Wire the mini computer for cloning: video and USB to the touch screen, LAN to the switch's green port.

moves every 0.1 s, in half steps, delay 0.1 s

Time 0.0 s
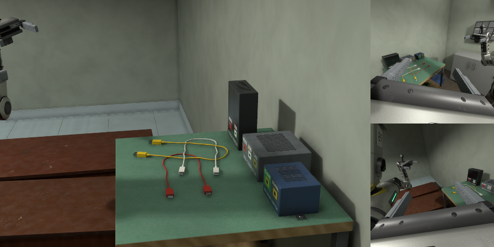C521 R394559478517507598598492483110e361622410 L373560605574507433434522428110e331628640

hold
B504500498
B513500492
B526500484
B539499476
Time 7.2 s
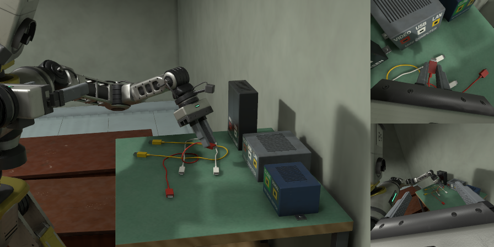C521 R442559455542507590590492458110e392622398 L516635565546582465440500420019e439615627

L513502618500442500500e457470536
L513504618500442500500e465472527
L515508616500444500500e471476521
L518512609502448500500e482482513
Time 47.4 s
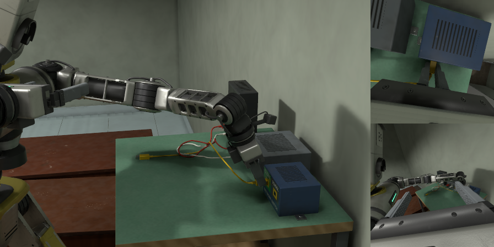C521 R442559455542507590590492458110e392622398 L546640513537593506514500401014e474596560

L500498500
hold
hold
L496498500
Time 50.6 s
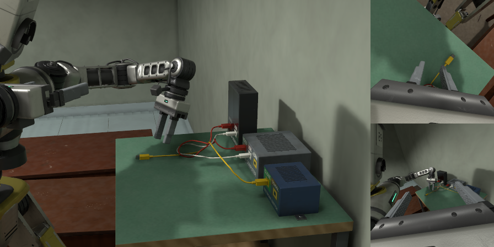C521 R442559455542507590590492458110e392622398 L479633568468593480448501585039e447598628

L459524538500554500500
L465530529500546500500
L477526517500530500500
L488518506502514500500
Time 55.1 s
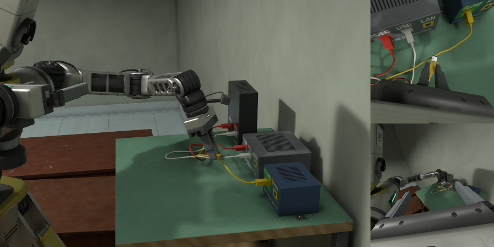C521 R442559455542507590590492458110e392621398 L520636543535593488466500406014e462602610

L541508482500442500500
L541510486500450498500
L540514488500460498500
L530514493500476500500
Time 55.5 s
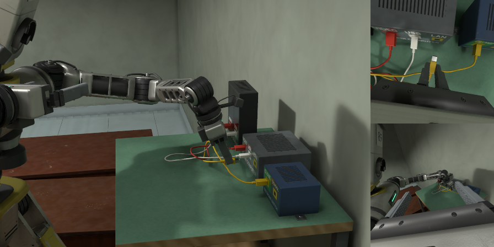C521 R442559455542507590590492458110e392621398 L529638539537593503506500400014e468603597

L518510497500490500500
L510504500
hold
L500500500
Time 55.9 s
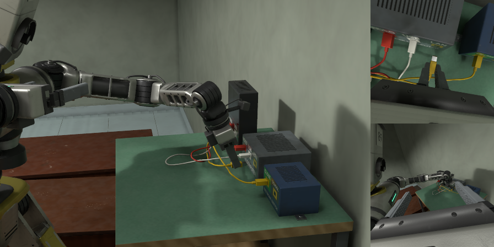C521 R442559455542507590590492458110e392622398 L533640539537593506514501401014e470603592

hold
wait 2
L510500502
L520498503498500500500
L524498503
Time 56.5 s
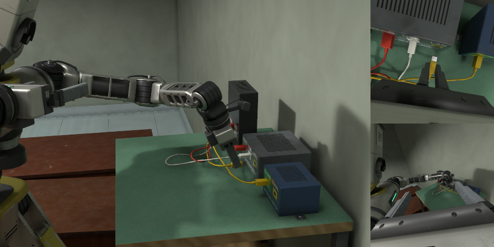C521 R442559455542507590590492458110e392622398 L533640539537593506514501401014e470603592

L524498503
L520500501
L516500501
L514500501
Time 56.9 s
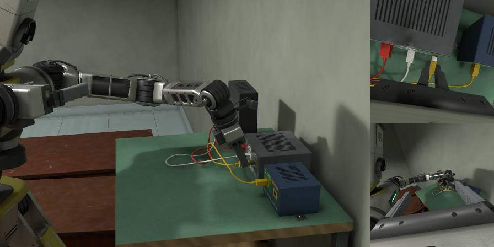C521 R442559455542507590590492458110e392622398 L539640540537593505514500401014e471602590

L516498501
L516498501
L518498503500500496500
L522498503500500492500
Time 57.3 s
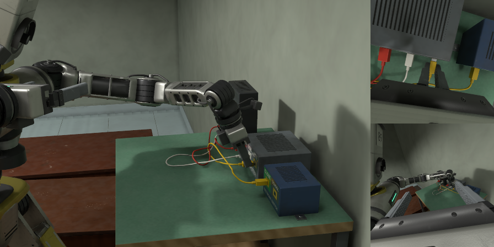C521 R441559455542507590590492458110e392622398 L541640540536593505514500401014e471601588

L526500505
L524498503
hold
L512498504
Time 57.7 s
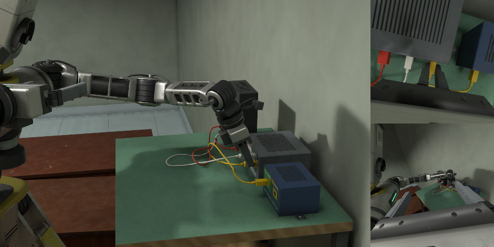C521 R441559455542507590590492458110e392622398 L542640540537593505514500401014e472601587

L504498502500500496500
L500498500500500498500
L496498500
hold
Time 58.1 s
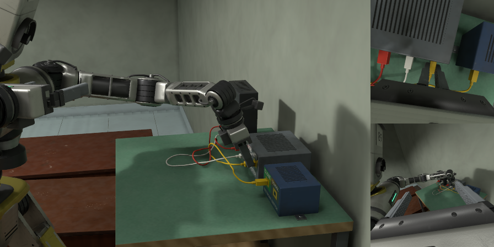C521 R442559455542507590590492458110e392622398 L542640540537593505514500401014e472601588

hold
hold
L498496500
L500496500500500502518
hold
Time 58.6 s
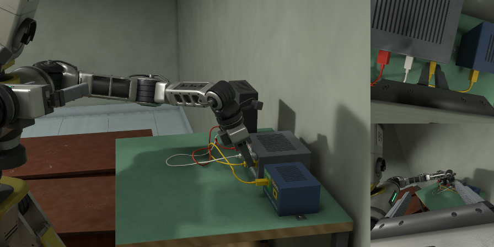C521 R442559455542507590590492458110e392622398 L542640540538593505514500401014e471601588

L500498500
hold
L498500500
L490490498
L478478499
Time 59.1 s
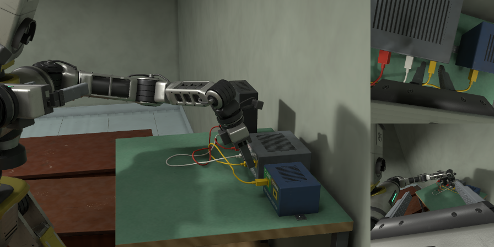C521 R442559455542507590590492458110e392622398 L541640540537593505514500401032e471601588

L460458502500500498500
L444440504500500496528
L434428511502500494500
L431426517502500494500
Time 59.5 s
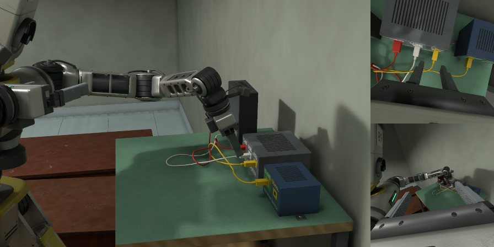C521 R442559455542507590590492458110e392622398 L532629541539592505514499401055e470599593

L431426521502498494500e488468543
L433428523502498494500e486444547
L439434522502500494500e484436545
L449446518500500496500e481444537
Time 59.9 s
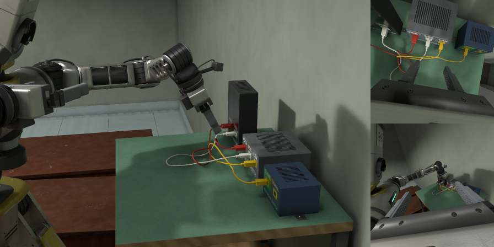C521 R442559455542507590590492458110e392622398 L519615544544589506514500401060e468591603

L466466511500500498500e487460523
L482482507e492474510
L492492502
hold
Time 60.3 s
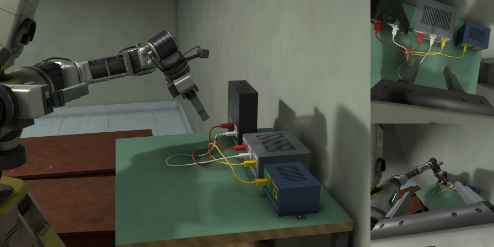C521 R442559455542507590590492458110e392622398 L510606547547588506514500401060e465582609

hold
hold
hold
hold
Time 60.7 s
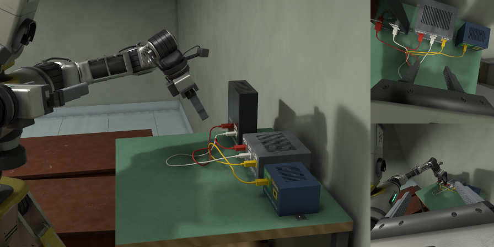C521 R442559455542507590590492458110e392622398 L510606547546588506514499401060e464581609

hold
hold
hold
hold
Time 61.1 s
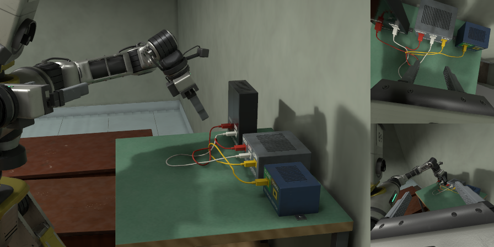C521 R442559455542507590590492458110e392622398 L510606547546588506514500401060e464582609

done
